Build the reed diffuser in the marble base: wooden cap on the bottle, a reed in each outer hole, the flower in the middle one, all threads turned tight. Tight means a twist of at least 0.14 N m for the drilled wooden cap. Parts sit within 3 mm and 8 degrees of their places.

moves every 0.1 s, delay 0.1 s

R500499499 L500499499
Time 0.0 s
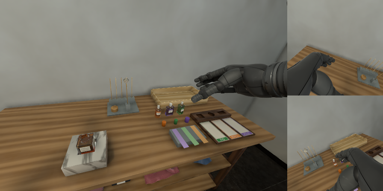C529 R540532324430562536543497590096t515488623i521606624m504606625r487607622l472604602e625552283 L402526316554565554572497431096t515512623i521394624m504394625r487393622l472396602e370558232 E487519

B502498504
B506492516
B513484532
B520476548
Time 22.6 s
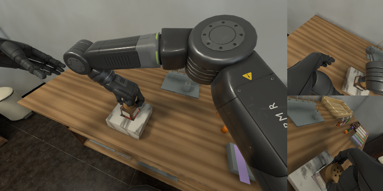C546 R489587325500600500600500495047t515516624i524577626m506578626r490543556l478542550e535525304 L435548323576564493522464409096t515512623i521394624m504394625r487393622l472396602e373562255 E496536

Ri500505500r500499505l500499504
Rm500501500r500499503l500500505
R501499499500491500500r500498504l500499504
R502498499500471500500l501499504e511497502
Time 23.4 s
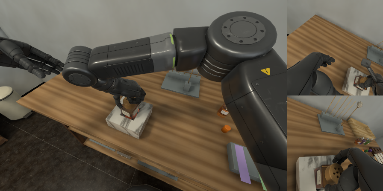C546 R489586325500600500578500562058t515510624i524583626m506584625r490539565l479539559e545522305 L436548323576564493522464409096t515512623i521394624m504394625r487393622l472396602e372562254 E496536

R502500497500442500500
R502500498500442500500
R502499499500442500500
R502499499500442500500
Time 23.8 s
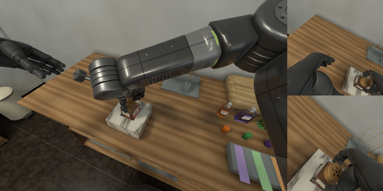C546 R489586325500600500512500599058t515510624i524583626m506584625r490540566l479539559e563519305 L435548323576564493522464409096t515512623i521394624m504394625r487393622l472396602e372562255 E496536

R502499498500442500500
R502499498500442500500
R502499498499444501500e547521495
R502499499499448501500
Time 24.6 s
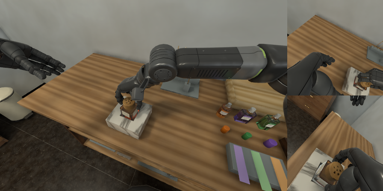C546 R489586324501600500404501529058t515510624i524583626m506584625r490540566l479539559e589537304 L435549323576564493522464409096t515512623i521394624m504394625r487393622l472396602e372562254 E496536

R501500499499451500500
R501500499500447500500 L501498499
R501499499500444501500
R501499499500442501500e455513513
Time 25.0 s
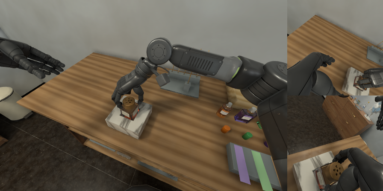C546 R489586324501600500404501472058t515510624i524583626m506584625r490540566l479539559e585548308 L435548323576564493522464409096t515512623i521394624m504394625r487393622l472396602e372562254 E496536

R501499499500441500500
R501499499500441500500
R501500498500441500500e442494505
R501499499501442500500e444480501
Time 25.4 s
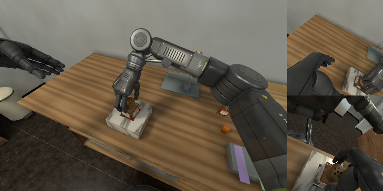C546 R489586324500600499452499412058t515510624i524583626m506584625r490540566l479539559e567552312 L435548323576564493522464409096t515512623i521394624m504394625r487393622l472396602e372562254 E496536

R501498500501442500500e447467496
R501499499501442499500e449460491
R501499499501443499500e452452485
R501498500501447500500e458452481
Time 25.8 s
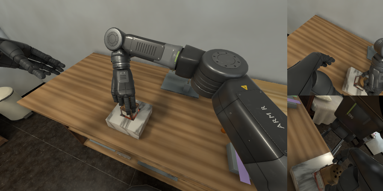C546 R489586323500600500535500406058t515510624i524583626m506584625r490540566l479539559e543537309 L435548323576564493522464409096t515512623i521394624m504394625r487393622l472396602e372562254 E496536

R502498500500465500500e473468485
R502499500500484500500
hold
hold
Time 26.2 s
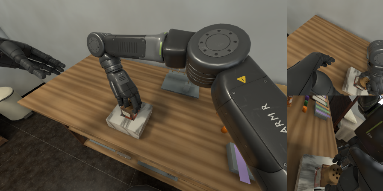C546 R490586324500600500562500422058t515510624i524583626m506584625r490540566l479539559e537529306 L435548323576564493522464409096t515512623i521394624m504394625r487393622l472396602e373562255 E496536

hold
hold
hold
R500499497
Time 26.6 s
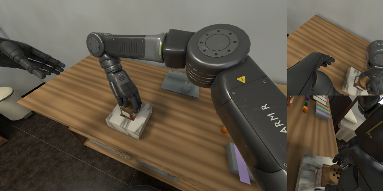C546 R489586324500600500562500422058t515510624i524583626m506584625r490540566l479539559e537529306 L435548323576564493522464409096t515512623i521394624m504394625r487393622l472396602e372562254 E496536

hold
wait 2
Rt500503500i500497500m500497500
Rt500509500i500492500m500492500
Rt500512500i500488500m500488500
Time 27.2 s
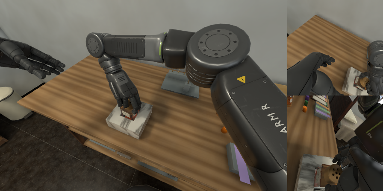C546 R489586324500600500562500422057t515510624i524583626m506583625r490540566l479539559e537529306 L435548323576564493522464409096t515512623i521394624m504394625r487393622l472396602e372562254 E496536

Rt500503500i500499500m500499500
Rt501511498i499498499m500498498r500500498l500500499
Rt502524495i499492498m500493497r500500497l500500497
R502499499500503500500t503532491i499486497m500487496r500500497l501500497
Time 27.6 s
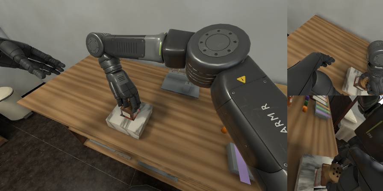C546 R489586324500600500562500422042t515518624i523576625m506576624r490540565l479539559e537529306 L435548323576564493522464409096t515512623i521394624m504394625r487393622l472396602e372562254 E496536

R502499499500522500500r500500497e512514507
R502500499500543500500t504533490i498481496m499482496r500500497l501501498e528529514
R502500500500557501500m499482495l500500498
R502500500500561500500t504533489r500500497l500500498
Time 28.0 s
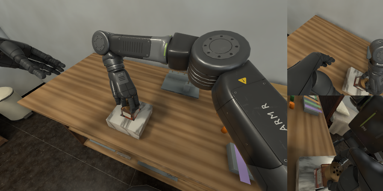C546 R489587324500600500531500405039t514520624i524574625m506574625r490540561l479540555e546536310 L435548323576564493522464409096t515512623i521394624m504394625r487393622l472396602e373562255 E496536

R501499500500562500500t504535489m500484495l500500498
R501499499500561500500r500501497l500501498
R501499499501561501500
R501499499501562501500
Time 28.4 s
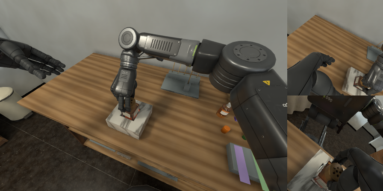C546 R489587324501600500453500411039t514520624i523574625m506574625r490541558l479540553e567537310 L435548323576564493522464409096t515512623i521394624m504394625r487393622l472396602e372562254 E496536

R501499499501562501500t505534489i499483496m500485495r499501499l500501499e552480485
R500499500500561500500
R500499500500557500500t505532490m500486496r500501499l500501499e526458478
R500499499501553501500
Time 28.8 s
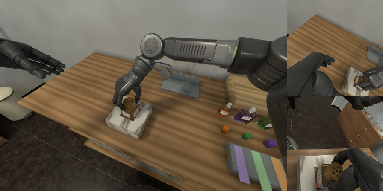C546 R488587324501600499404501473039t514520624i524574625m506574624r490542557l478541552e582527304 L435548323576564493522464409096t515512623i521394624m504394625r487393622l472396602e372562254 E496536

R500499499501549501500i498484496r500502499e493437471
R500499498501547500500
R500500499500544500500t503532490
R501499499500536500500
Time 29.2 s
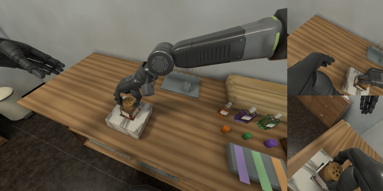C546 R488587324500600500404500529039t515519624i524574625m506574624r490543556l478542551e579508295 L435548323576564493522464409096t515512623i521394624m504394625r487393622l472396602e372562254 E496536

R501499499500527500500t504532490i498485497
R501499500500521500500
R501499500500520500500e450476466
R501499500500520500500e462486475
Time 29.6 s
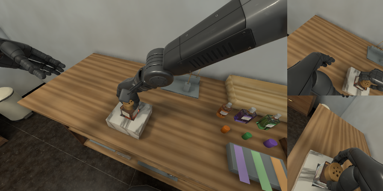C546 R488587324500600500423500564039t515520624i524574625m506574625r490543556l478542551e559488279 L435549323576564493522464409096t515512623i521394624m504394625r487393622l472396602e372562255 E496536

R501499499500519500500e474492483
R501500499500523500500e477495486
R501500500500532500500e480498491
R500500499500541500500e486504501
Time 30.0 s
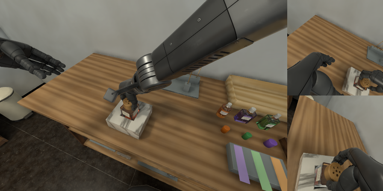C546 R489587325500600500447500585039t516520624i524574625m506574625r490543556l478542551e544483269 L435548323576564493522464409096t515512623i521394624m504394625r487393622l472396602e372562255 E496536

R500500500500549500500e492511515
R501500500500555500500e492518526
R501500499500551500500e491521529
R501500499500541500500t502531490m500487496e491522527
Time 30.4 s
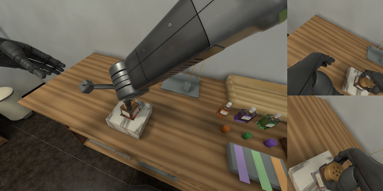C546 R489587325500600500500500600039t516519624i524574625m506574625r490543556l478542551e542486274 L435548323576564493522464409096t515512623i521394624m504394625r487393622l472396602e372562255 E496536

R500499499500532500500e493521524
R501499499500529500500e493521523
R500499500500529500500e492523523
R500499500500529500500e492525523
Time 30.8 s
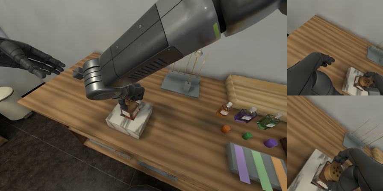C546 R489587324500600501552499586039t515520624i524574625m506574625r490543556l478542551e539496285 L435548323576564493522464409096t515512623i521394624m504394625r487393622l472396602e372562255 E496536

R500500500500529500500e493527523
R500500501500529501500e495527522
R501500500500521501500
R501500500500511500500t505530491
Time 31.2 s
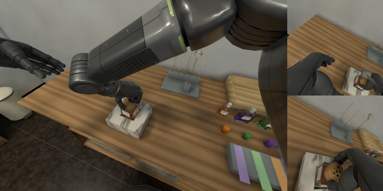C546 R488587325500600501577499564039t514520624i524574625m506574625r490543556l478542551e537504292 L435548323576564493522464409096t515512623i521394624m504394625r487393622l472396602e372562255 E496536

hold
hold
hold
R501499499499505501500e502510508
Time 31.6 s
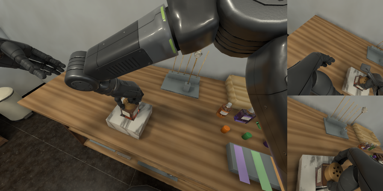C546 R488587325501600501583499556039t514520624i524574625m506574625r490543556l478542551e536506293 L435548323576564493522464409096t515512623i521394624m504394625r487393622l472396602e372562255 E496536

R502499499500510501500e503514511
R502499499500509501500
R501499499500504500500
hold
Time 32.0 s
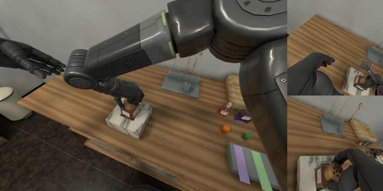C546 R488587325500600500588500547039t514520624i524574625m506574625r490543556l478542551e537509296 L435548323576564493522464409096t515512623i521394624m504394625r487393622l472396602e372562255 E496536

hold
Rt505531491i498484496
hold
R501499499500501500500
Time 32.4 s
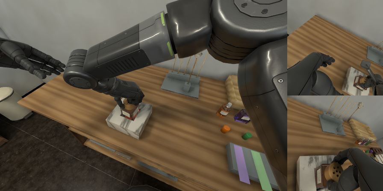C546 R488587325500600500588500547039t515520624i524574625m506574625r490543556l478542551e537510296 L435548323576564493522464409096t515512623i521394624m504394625r487393622l472396602e372562255 E496536

R501499499500506500500e500508505
R501499500500511500500e499515509
R501499500
hold
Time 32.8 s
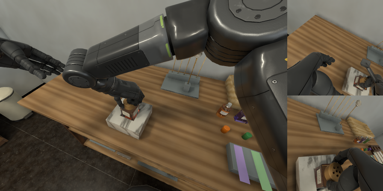C546 R488587325500600500592500539039t515520624i524574625m506574625r490543556l478542551e536513298 L435548323576564493522464409096t515512623i521394624m504394625r487393622l472396602e372562255 E496536

R501499499501501501500
hold
hold
hold
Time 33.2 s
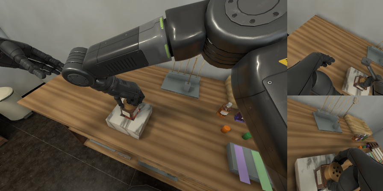C546 R488587325500600500593500538039t515520624i524574625m506574625r490543556l478542551e537513298 L435548323576564493522464409096t515512623i521394624m504394625r487393622l472396602e372562255 E496536

R501499500500506500500e499509505
R501499500500511500500e498515508
hold
R501499499500504500500
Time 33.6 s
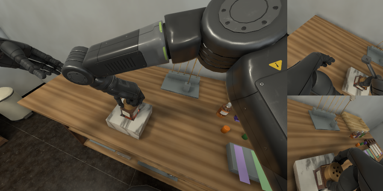C546 R488587325500600500596500529039t515520624i524574625m506574625r490543556l478542551e537516300 L435548323576564493522464409096t515512623i521394624m504394625r487393622l472396602e372562255 E496536

hold
Rt504532490m500486496
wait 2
R501499500
R501499501
hold
R502499500
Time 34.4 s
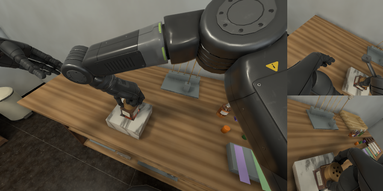C546 R488587325500600500596500528039t515520624i524574625m506574625r490543556l478542551e536517300 L435548323576564493522464409096t515512623i521394624m504394625r487393622l472396602e372562255 E496536

hold
hold
hold
R501499500500506500500e499509504
R501499500500511500500e498517508
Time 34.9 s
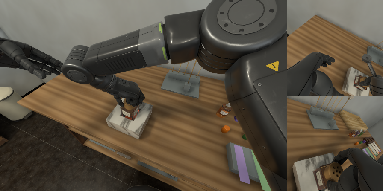C546 R489587325500600500596500528039t515520624i524574625m506574625r490543556l478542551e537517301 L435548323576564493522464409096t515512623i521394624m504394625r487393622l472396602e372562255 E496536

R501499500500510500500
hold
hold
hold
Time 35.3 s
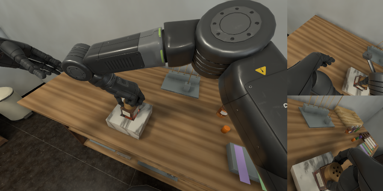C546 R489587325500600500598500518039t515520624i524574625m506574625r490543556l478542551e537521302 L435548323576564493522464409096t515512623i521394624m504394625r487393622l472396602e372562255 E496536

R501499499500506500500e498510504
R501499499500511500500e498515506
R501499500500510500500
hold
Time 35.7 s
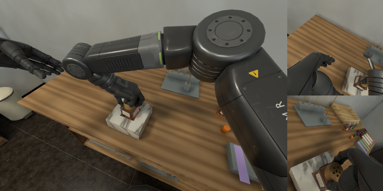C546 R489587325500600500600500508039t515520624i524574625m506574625r490543556l478542551e536525304 L435549323576564493522464409096t515512623i521394624m504394625r487393622l472396602e372562255 E496536

hold
R502499499501506500500
R501499499501511500500
R501499500500510500500
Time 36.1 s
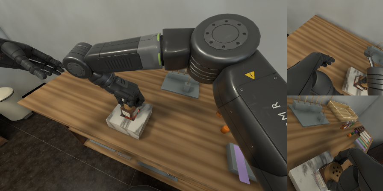C546 R489587325500600500600500500039t515520624i524574625m506574625r490543556l478542551e536525304 L435549323576564493522464409096t515512623i521394624m504394625r487393622l472396602e372562255 E496536

Rt506531491
hold
hold
R501500499500505500500e495495496 Le499500499
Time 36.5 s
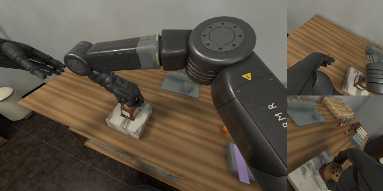C546 R489587325500600500600500496039t516520624i524574625m506574625r490543556l478542551e535526304 L435549323576564493522464409096t515512623i521394624m504394625r487393622l472396602e372562255 E496536

R501500499500510500500e489485490
R501499500501510500500e489482488
hold
hold
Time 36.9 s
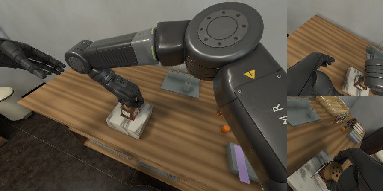C546 R489587325500600500599500486039t516520624i524574625m506574625r490543556l478542551e533521301 L435548323576564493522464409096t515512623i521394624m504394625r487393622l472396602e372562255 E496536

hold
R501499499500505501500e492491493
R501499499500510501500t504532490e486486488
R501499500500510500500
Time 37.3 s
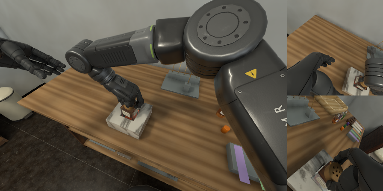C546 R489587325500600500598500480039t516520624i524574625m506574625r490543556l478542551e531518299 L435548323576564493522464409096t515512623i521394624m504394625r487393622l472396602e372562254 E496536

R501499500500505500500e492495494
Re497499498
hold
hold
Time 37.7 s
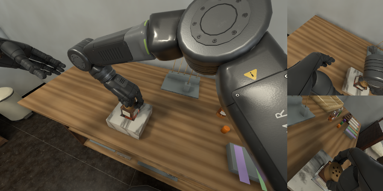C546 R489587325500600500597500476039t516520624i524574625m506574625r490543556l478542551e529516297 L435548323576564493522464409096t515512623i521394624m504394625r487393622l472396602e372561254 E496536

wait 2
Rt502517497i499492499m500493499
Rt500501500i500499500m500499500
Rt500499500i500501500m500501500
Rt500499500i500502500m500502500
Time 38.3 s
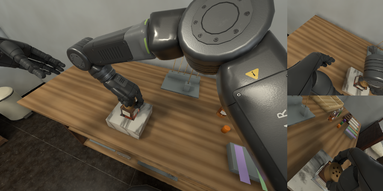C546 R489587325500600500597500476042t515518625i524575625m506575625r490543556l478542551e529516297 L435548323576564493522464409096t515512623i521394624m504394625r487393622l472396602e372561254 E496536

Rt500499500i500502500m500502500
Rt501498500i500503500m500503500
Rt500492500i500508500m500509500r500498503l501498502
Rt500492500r500499503l501497503
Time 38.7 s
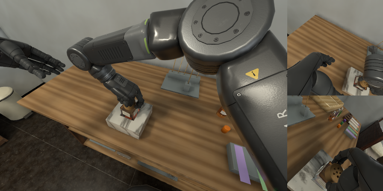C546 R489587325500600500597500476051t516514625i524580625m506580625r490543556l478541552e529516297 L435548323576564493522464409096t515512623i521394624m504394625r487393622l472396602e372561254 E496536

Rt499495500m500505500r500498506l500498505
Rr500500504
R501499498500488500500r500499502l500500503e504502503
R501499498500466500500r500500502e516508511
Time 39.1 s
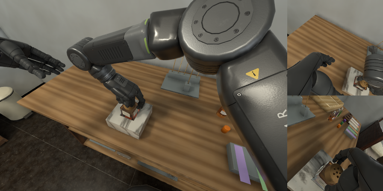C546 R489587325500600500598500480061t515509625i524584625m506585625r490541562l478539556e530516297 L435548323576564493522464409096t515512623i521394624m504394625r487393622l472396602e372561254 E496536

R501499498500447500500r500500502l501500502e530516519
R501499499500439500500r500500502e539524523
R501499499500438501500r500500502l501500502e541520519
R501499499501439501500
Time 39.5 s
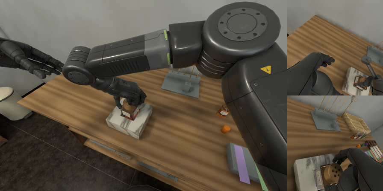C546 R489587325500600499585500552061t515509625i524584625m506585625r490541564l479539559e543523305 L435548323576564493522464409096t515512623i521394624m504394625r487393622l472396602e372562254 E496536

R500498499501438500500r500499502l500500501
R501497499501438500500
R501498499500438500500e553500500
R502499499500438500500
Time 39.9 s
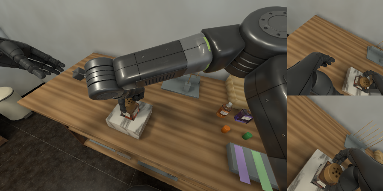C546 R489587324500600500519500598061t515509625i524584625m506585625r490540566l479539560e562523306 L435548323576564493522464409096t515512623i521394624m504394625r487393622l472396602e372561254 E496536

R501499499500438500500
R501499498500439500500e555520496
R501499499500441500500
R501499499500446501500
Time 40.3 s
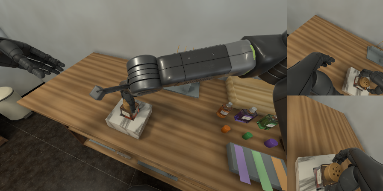C546 R488586324501600500441500581061t515509625i524584625m506585625r490540566l479539560e582529305 L435548323576564493522464409096t515512623i521394624m504394625r487393622l472396602e372561254 E496536

R501499500499452501500e525520497
R501499500499469501500
R500498501500486501500
hold
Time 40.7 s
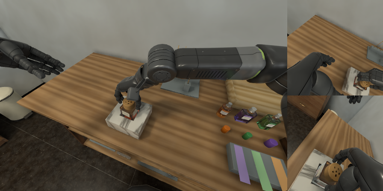C546 R488586324500600500412500547061t515509625i524584625m506585625r490540566l479539560e588534304 L435548323576564493522464409096t515512623i521394624m504394625r487393622l472396602e372561254 E496536

hold
R502500499
Rt500505500i500495500m500495500
Rt500510500i500489500m500489500
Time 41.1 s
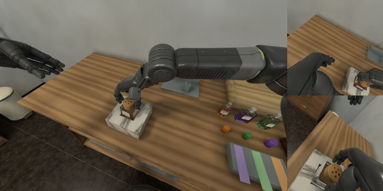C546 R488586324500600500412500547059t515510625i524583625m506584625r490540566l479539560e589534304 L435548323576564493522464409096t515512623i521394624m504394625r487393622l472396602e372561254 E496536

Rt500511500i500488500m500488500
Rt500510500i500495500m500495500
Rt500499500
Rt501510498i499494499m500495498r500500499l500500499
Rt502524494i498487497m499488496r500500497l501500497
Rt503535489i498482495m499483494
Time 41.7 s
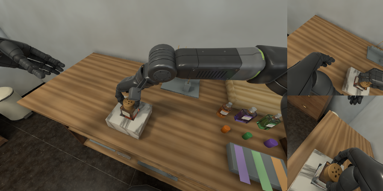C546 R488586324500600500412500547040t515519624i524574625m506575625r490540565l479539558e589534304 L435548323576564493522464409096t515512623i521394624m504394625r487393622l472396602e372561254 E496536

R501499499500507500500r500500497l501501497
R501499499500523500500t503535488i498481495m500481494r500500497l501500497
R501499499500537500500t503534489r500500497
R501499499500543500500r500500497l500500498e474478502
